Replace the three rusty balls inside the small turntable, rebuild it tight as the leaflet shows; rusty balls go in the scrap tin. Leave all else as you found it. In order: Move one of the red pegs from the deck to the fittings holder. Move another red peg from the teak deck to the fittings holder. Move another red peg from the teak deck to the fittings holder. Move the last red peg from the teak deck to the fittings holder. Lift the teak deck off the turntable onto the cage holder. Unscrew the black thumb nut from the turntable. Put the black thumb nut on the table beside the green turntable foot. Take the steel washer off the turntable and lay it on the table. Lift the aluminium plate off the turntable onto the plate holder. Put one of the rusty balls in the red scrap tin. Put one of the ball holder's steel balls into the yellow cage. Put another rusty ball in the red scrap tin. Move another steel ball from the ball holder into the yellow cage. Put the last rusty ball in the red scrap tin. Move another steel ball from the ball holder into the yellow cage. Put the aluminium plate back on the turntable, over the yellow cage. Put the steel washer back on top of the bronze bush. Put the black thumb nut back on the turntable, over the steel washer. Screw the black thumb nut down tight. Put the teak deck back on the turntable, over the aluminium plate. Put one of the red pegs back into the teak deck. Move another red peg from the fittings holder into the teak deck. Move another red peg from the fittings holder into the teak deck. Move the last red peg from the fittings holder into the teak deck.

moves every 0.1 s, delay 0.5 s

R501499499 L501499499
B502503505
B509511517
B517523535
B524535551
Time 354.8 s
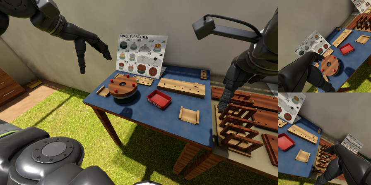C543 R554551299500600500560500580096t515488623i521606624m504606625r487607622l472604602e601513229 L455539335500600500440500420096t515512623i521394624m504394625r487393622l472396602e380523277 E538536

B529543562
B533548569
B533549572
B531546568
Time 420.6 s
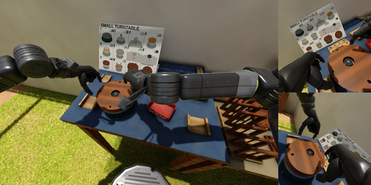C549 R488581322482594528449466579047t515504625i515589625m507544574r490540566l478539559e590545291 L446584330521598495476500403047t515496625i515411626m506457575r490460566l479461560e369546259 E506540

R494499500e493497503 L509498496500498500500
R494499501 L510499496500498500500t501498500i500503500m500500499r500500499l500500499
R494499501t502504500 L510499495500498500500t502494500i501508500m500500497r500500497l501500497
R494499501 L510499494500498500500
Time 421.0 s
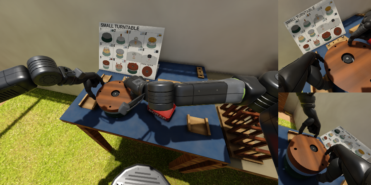C549 R487589323482594528449466579047t515504625i515589625m507544574r490540566l478539559e589552291 L448592330521598495476500403047t515496625i515411626m506457575r490460566l479461560e370548259 E506540

R493499500501500501500t507510501 L510499495500498500500t505493501m500500497r500500497l501499497
Rt510511501 L510499495t506495501i503506501m500500497r500500497l500500497
Rt513513501 L509499496t507497501i503505501m500500497r500500497
Rt515515501 Lt508498501i503505501r500499498l500499499
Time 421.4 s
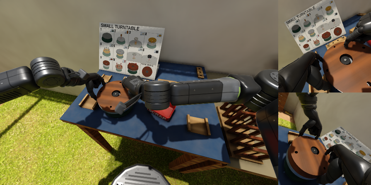C549 R485589324482594528449467579053t510498624i515589625m507544574r490540566l478539559e587551293 L450592330521598496480500402047t511495624i514410625m506457574r490460566l478461560e370548261 E506540

Rt517516501 Lt509496501i504508501
Rt518518501 Lt509494501i504509501m500499498r500499499l500499499
R496497501t519519500 L508498496i504511501r500499498l500499498
R496495501t519521500 L508496496m500500497
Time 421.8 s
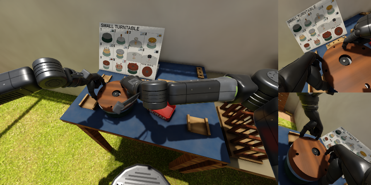C549 R484589324483594528448467579055t506497623i515589625m507544574r490540566l478539559e585551293 L451592329520598496483500401046t507494624i512409625m506457570r490460562l479461556e371548262 E506540

R495493501t519522500 L508494496m500500498r500499498
R495491500t519523499 L508492495l500500499
R495489499t519524499 L509491495
R495489499t519525498 L509491494
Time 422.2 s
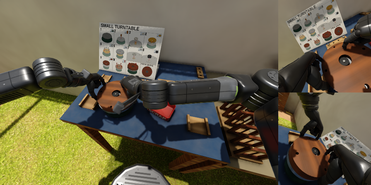C549 R484589324483594528448467579054t508497623i515589625m507544574r490540566l478539559e585551293 L451592329520598496483500401046t506493624i512409625m506456567r490459560l478459554e371548262 E506540

R495490500t519525498 L510493495
Rt519526498
Rt518526498
Rt518527497
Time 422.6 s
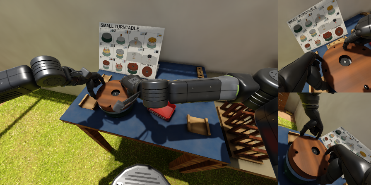C549 R484588324483595528448467579053t512498624i515589625m507544574r490540566l478539559e585550293 L450590329520598496483500401045t504493624i512409625m506456565r490458558l478459553e371547262 E506540

Rt518528497
hold
Rt518529497
hold
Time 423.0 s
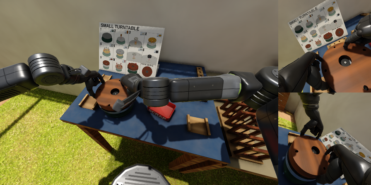C549 R484586324483595528447467578052t514499624i515589625m507544574r490540566l478539559e586549293 L450589329520598496484500401045t503492624i512408625m506456565r490458558l478459552e371547262 E506540

Rt518530496
R495495501t517530496 L510497494
R494489501500501502500t517531496 L510493495499503498500
R493483503499501502500 L510487496498503498500
R489480508 L506484502
R485482516t517530497 L502485508498502498500e503492505
R478487527500501503500 L495491519
R473491536t517531497 L490495529
R469496542e466500511 L485499535500502499500
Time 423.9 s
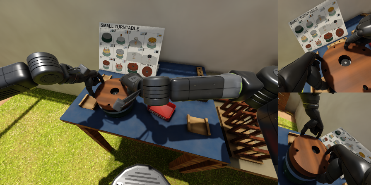C549 R484585324484595527447468579049t514502624i515589625m507544574r490540566l478539559e586549293 L450588329520598496484499401045t503492624i512408625m506456565r490458558l478459552e371547262 E506540

R467496544e463499510 L484498538
R467495544502500502500t517531497 L484497538
R467494543 L484496538
R467496543 L484497538501502498500
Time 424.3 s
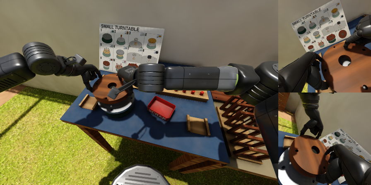C549 R481581329484595526447469579050t514501624i515589625m507544574r490540566l478539559e582546294 L447584334521598494484498401045t503491624i512407625m506456565r490458558l478459552e371545263 E506540

R466496544 L484498539
R466495543501500503500t516530498 L484498539500501499500
R467497540 L486500537e518498524
R472504533 L491505530
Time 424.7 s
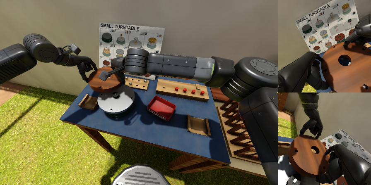C549 R470581347484595525446470579051t515501624i515589625m507544574r490540566l478539559e571545297 L436584351521598494485497401045t504491624i512407625m506456565r490458558l478459552e374545267 E506540

R477512525 L496513523
R484520514 L502521512
R488525505e482514497 L507527504
R491529500 L511530499
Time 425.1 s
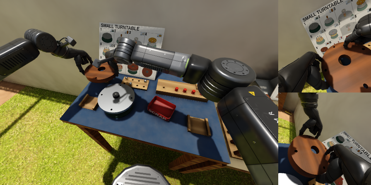C549 R461581362484596525445471578051t515501624i515589625m507544574r490540566l478539559e556546298 L426584365522597494486497401045t504491624i512407625m506456565r490458558l478459552e378546273 E506540

R492528498t515530498 L512530497
R492526497 L512527497
R493521497 L512522496
R493514497 L512516497
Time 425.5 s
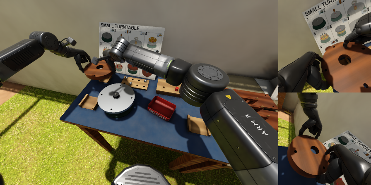C549 R455587372484596525445470578051t515500624i515589625m507544574r490540566l478539559e543549297 L420590375521598494486497401045t505491624i512407625m506456565r490458558l478459552e383547279 E506540

R493509497 L512510497
R492505498 L512507497
R492504498501500503500 L512506497
R492501498
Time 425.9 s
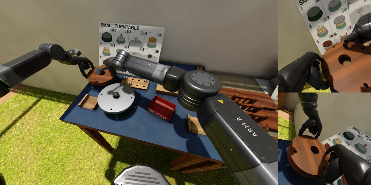C549 R455599373484595525445470578051t515500624i515589625m507544574r490540566l478539559e542555297 L419602376521598494486497401045t505491624i512407625m506456565r490458558l478459552e383551279 E506540

hold
hold
hold
Rt514529498
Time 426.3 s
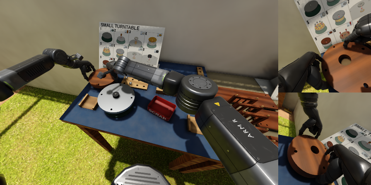C549 R455604373484595525445470578051t515500624i515589625m507544574r490540566l478539559e541559296 L419606376521598495486498401045t505491624i512407625m506456565r490458558l478459552e383553279 E506540

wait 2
R496497497 L510500498t510497501i504511501
R499497496 L507500499500504499500t510503501i504505501m500500503r500501502l500500502
R502497496 L504500500500505499500t509508501i503499501m500500506r500501504l501502506
R502497497t513526498 L502500500500505499500t508509501i503497501m500500506r500502505l500501504
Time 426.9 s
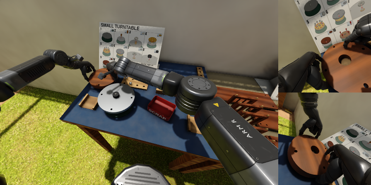C549 R454604373483595525445470578051t515500624i515589625m507544574r490540566l478539559e541559296 L419607376521598495486498401045t505492624i512408625m506456565r490458558l478459552e383554279 E506540

R502497497t510522498 L501500501499504499500t508508500i504497501m500500506r500503504
R503497497t507518499 L500499500499504499500t507504500i505502502r500501503l500500502
R505497497t504514499 L499499501i505504502r500499503l501501503e505499506
R506497497t502509499 L497498501500504500500t502495501i504510502m500500499r500498501l501501501
R507493497t500505499e505495501 L496494501t500492501i503512502m500500497r500499498l501500497
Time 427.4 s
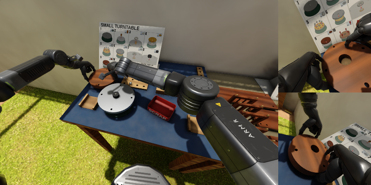C549 R456604372483595526445469578045t518506624i515589625m507544574r490540566l478539559e543560297 L419607377521598495484498401049t508495624i512407625m506456568r490459560l478460555e383554280 E506540

R507488497t498500500e505492502 L496488500l501500497
R504478498t497495500e503487502 L498478499t499495500m500500497r499500497l501500497
R503474498t495490501e501486502 L499472499t499505499i500494499m500500503r499500502l500500503
R502478499t494487500 L501477499i500492498r500500502
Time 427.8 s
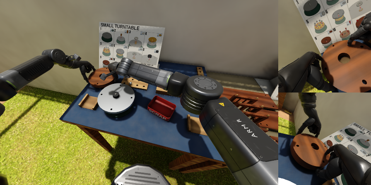C549 R457604372482595526445468578034t524517625i515589625m507544574r490540566l478539559e546560297 L417608377522597494481498402061t516504624i513400625m506456574r490461565l478461559e384555281 E506540

R502489499t495489500 Li500493499r500500502
Li500499500m500500501r500500502
Rt498496500
hold
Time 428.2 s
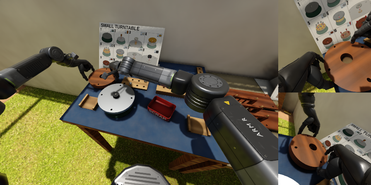C549 R459601371481595526446468578032t522519624i515589625m507544574r490540566l478539559e549557297 L415605378522597493478498402047t516496625i515411626m506456571r490460563l479461556e385553281 E506540

R501498498
hold
hold
hold
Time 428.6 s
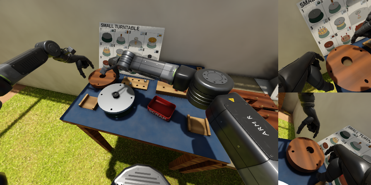C549 R459596371481595526446468578045t516506625i515589625m507544574r490540566l478539559e549554298 L415599378522597493478498402057t515502624i515403625m506456574r490460565l479461559e385551281 E506540

R510497498499501500500 L507496493501507500500t500494500i500505500
R520494497498503499500 L514494486502514500500t500489500i500511500
R533491496497504499500 L523491477503523501500t500488500i500511500
R541490495496505498500 L528490471504529501500t500489500i500511500
R549488495496506498500 L532489467505534501500t500499500i500501500
R555486494495507498500e541487496 L534488466505537501500t501487499i501514499m500500498r500500499l500500499
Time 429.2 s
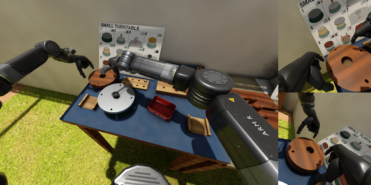C549 R459596371481595526446468578048t515504625i515589625m507544574r490540566l478539559e549554298 L415599378522597493478498402056t515502624i515405625m506456574r490460566l479461559e385551281 E506540

R558486494494507498500e542485494 L535488465504537501500t500501500i500502500m500501500r500500499l500500501
R560486494494507497500e541486492 L535488465504537501500t500497500i500503500r500500501l500500501e505499505
R559487494494507497500e538489490 L535488465504537501500t500489498i500512498m499500500r500500499l500500499e506498507
R560485494494507497500e538489488 L535487465505538500500t502470493i503529492m500500497r500500497l501500497e509498509
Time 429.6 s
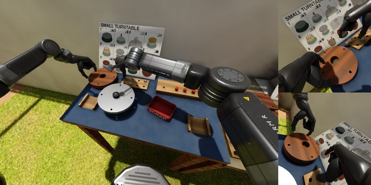C549 R472593370484596523450472582047t515504625i515589625m507544574r490540566l478539559e558553298 L424596370518598491449502414036t515488624i515419626m506456574r490460566l479461559e383552279 E506540

R559486494494507497500e535489486 L535488465504537501500t500498500i500501500m500499500r499500500l501500500e511499511
R559486494494507497500e533490485 L534488465504537501500t499511502i498486502r500500502l500500501e512499513
R560486494494507497500e532490484 L535488464504537501500i498481504m500500502r500500502e515499515
R560487494494507498500e530492483 L534488464504537501500e515499515
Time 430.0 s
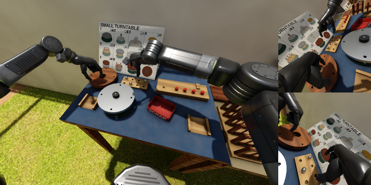C549 R493588368489598518457479588047t515504625i515589625m507544574r490540566l478539559e575548296 L436592357512599490415505448029t515485624i515424625m506457574r490460566l479461560e382553279 E506540

R559485495494507498500e528491483 L535488464504537501500e519497517
R556487494494507497500 L534488465504536501500e521496518
R552487495495507497500 L532489467504535501500
R545489495496506498500 L529491470504531501500
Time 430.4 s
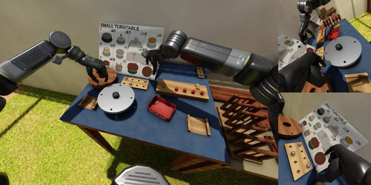C549 R516583366494599511465487593047t515504625i515589625m507544574r490540566l478539559e589544291 L449588345506600492400505494021t515478624i515428625m506456574r490460566l479461559e385552283 E506540

R534492496497504499500 L521497477503523500500
R524494497497503499500 L513503485501514500500
R513496498 L505505493500507500500
hold
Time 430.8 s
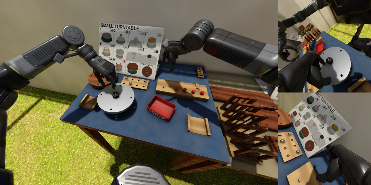C549 R538579365498600504474495596047t515504625i515589625m507544574r490540566l478539559e600541284 L461585332501600496409503541028t514483624i515424626m506457574r490460566l478461559e391551288 E506540

hold
L500499499
hold
hold
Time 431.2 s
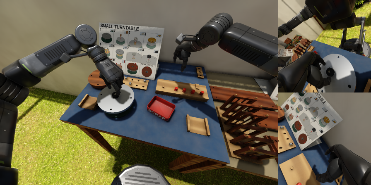C549 R549576364499600501478499598047t515504625i515589625m507544574r490540566l478539559e606540280 L468584325500600500423500564028t514483624i515424626m506457574r490460566l478461559e397551293 E506540

hold
hold
hold
R499499499
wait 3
L500506500
L500513501
L500517501
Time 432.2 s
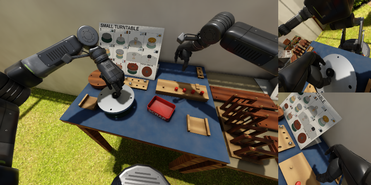C549 R551576364500600500479500598047t515504625i515589625m507544574r490540566l478539559e606539280 L469585324500600500425500566028t514483624i515424626m506457574r490460566l478461559e398552293 E506540

L500515501
L500509499
hold
hold
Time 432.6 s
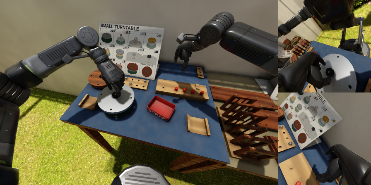C549 R550576364500600500479500598047t515504625i515589625m507544574r490540566l478539559e606539280 L469586324500600500425500566028t514483624i515424626m506457574r490460566l478461559e397552293 E506540

hold
Lt501496500i500503500
Lt501494500i500506500
hold
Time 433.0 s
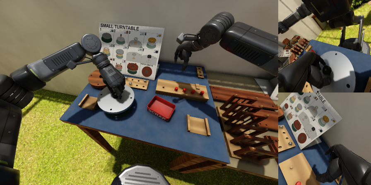C549 R550576364500600500479500598047t515504625i515589625m507544574r490540566l478539559e606539280 L469591325500600499425501566028t514483624i515424626m506457574r490460566l478461559e398555293 E506540

Lt500496500i500506500
Lt500496500i500506500
Lt500496500i500506500
Lt500496500i500501500
Lt501482495i502520494m500500499r500500499l501500499
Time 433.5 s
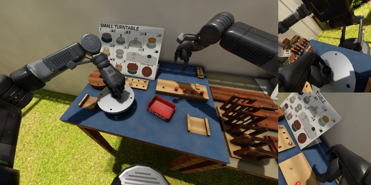C549 R550576364500600500479500598047t515504625i515589625m507544574r490540566l478539559e606539280 L469591325500600500425500566021t515478624i515427626m506457574r490460566l478461559e397555293 E506540

Lt504463485i507538482m500500497r500500497l501500497
Lt507451473i511549469
L500499499500499500500t506455476i510546473m500500497r500500497l501500497
L500499499500496500500t506454475i510547472m500500497r500500497l501500498e497496498
L500498498501491500500t507453474i511549470m500500497l501500498
L500498498501486500500t507454474i511550469m500500497r500500497l500500498
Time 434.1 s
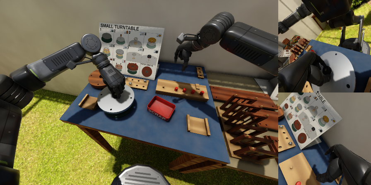C549 R550576364500600500479500598047t515504625i515589625m507544574r490540566l478539559e606539280 L469591325500600500425500566015t515474625i515432626m506457574r490460566l479461559e397555293 E506540

R501499499 L501498498500483500500m500500497l500500498
L501498498500480500500
L501498498500478500500m500500497r500499498l500499498
L501498498500474500500
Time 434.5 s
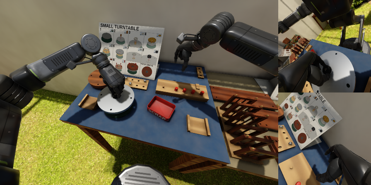C549 R550576364500600500479500598047t515504625i515589625m507544574r490540566l478539559e606539280 L469591325500600500424500564012t515471624i515432625m506457570r490460562l479461556e397555293 E506540

L501498498500470500500
L501498498500464500500t509455474m500499498r500499499l500499499e479494481
L501498498501458500500
L501498498501453500500
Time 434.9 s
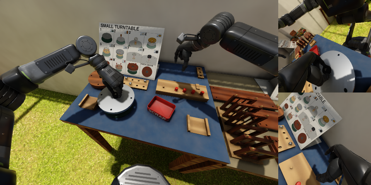C549 R550576364500600500479500598047t515504625i515589625m507544574r490540566l478539559e606539280 L469592325500600500412500548011t513470623i515432625m507456566r490460559l479461553e393554289 E506540

L502498498501450499500r499499499l500499499
L502498498500449499500
L502498498500450499500
L503499498500449500500e505500506
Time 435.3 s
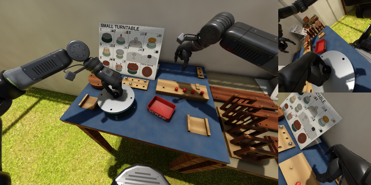C549 R550576364500600500479500598047t515504625i515589625m507544574r490540566l478539559e606539280 L469591325499600500401499512011t513470623i515432625m507456564r490459558l479459552e386553283 E506540

L503499499501446500500
L503498499501443500500
L503498499501442500500
L503498500500442501500e541491539
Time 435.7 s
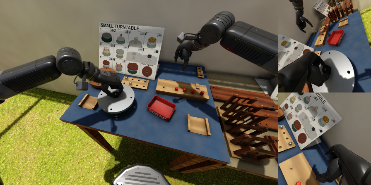C549 R550576364500600500479500598047t515504625i515589625m507544574r490540566l478539559e606539280 L468591325499600500413499451011t513470623i515431625m507455563r490458556l478458551e380550276 E506540

L503499500500443501500e548484539
L502498500501453501500e542479530
L501498500501473501500t511456474i511551470r500499499
hold
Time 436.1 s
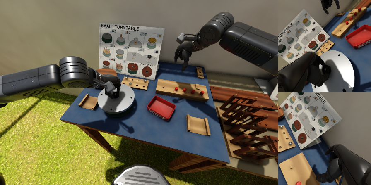C549 R550576364500600500479500598047t515504625i515589625m507544574r490540566l478539559e606540281 L469592325500600499463499407011t513470623i515431625m507455563r490458556l478458551e383550281 E506540

hold
hold
L501498502500501500500t507465484i508542481
L501498502500504500500t502487496i502515496
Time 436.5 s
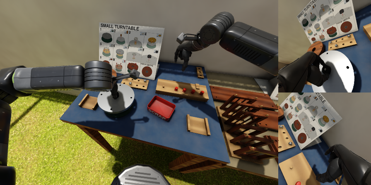C549 R550576364500600500479500598047t515504625i515589625m507544574r490540566l478539559e606539280 L469591324501600499532499405011t512470623i515431625m507455563r490458556l478458551e398546294 E506540

L501498501501511500500t499500500i500499500
L501499500501521500500t500500499i500498500
L500499500500538500500t500500499i500497500
L499499500499552500500t500500499i500498500e457504466
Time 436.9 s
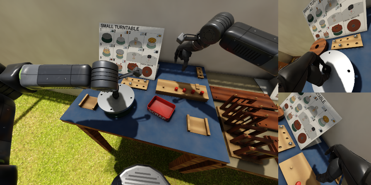C549 R550576364500600500479500598047t515504625i515589625m507544574r490540566l478539559e606540280 L469592324500600500540500408011t514469623i515431625m507455563r490457556l478458550e400544295 E506540

L498499500500559500500t500504500i500495500m500500502r500501502l500501501
L498499500501559499500t500508500m500501506l501503503e465499464
L499498500501556498500t500507501i500498500r500500505l500501504
L500498500500552498500t501504501i501501500m500500506r500501504l501502504
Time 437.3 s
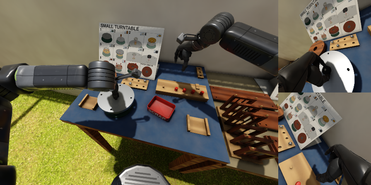C549 R550576364500600500479500598047t515504625i515589625m507544574r490540566l478539559e606540280 L469591324500600500527500404016t514473624i514429625m507455563r490457556l478458550e397545293 E506540

L500498500500551499500t501500501m500500506r500501507l501501505
L501499500500550499500
L501498501500549499500r500501503l500499503
L501499500500552499500m500500501r500500502l500500502e516520519
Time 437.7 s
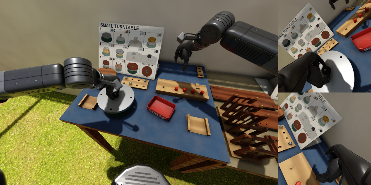C549 R550576364500600500479500598047t515504625i515589625m507544574r490540566l478539559e606539280 L469591324498600499459499409022t514477623i514425625m507456565r490458557l478459552e383545280 E506540

L501499500500558499500
L501500499500563500500
L501498499500565500500
L501498499500552500500
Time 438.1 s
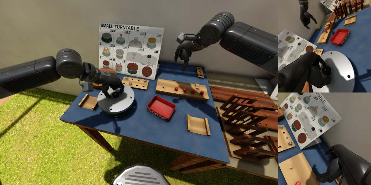C549 R550576364500600500479500598047t515504625i515589625m507544574r490540566l478539559e606539280 L469591325499600500411499454025t515481624i515426625m507457573r490459564l479461558e380547276 E506540

L501499498500530500500
L500499499
hold
hold
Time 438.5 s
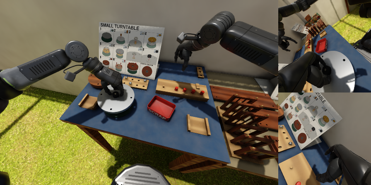C549 R550576364500600500479500598047t515504625i515589625m507544574r490540566l478539559e606539280 L469591325500600500403500524024t515480624i515426625m506457574r490459566l479461559e388553285 E506540

hold
hold
Lt500495500i500503501
hold
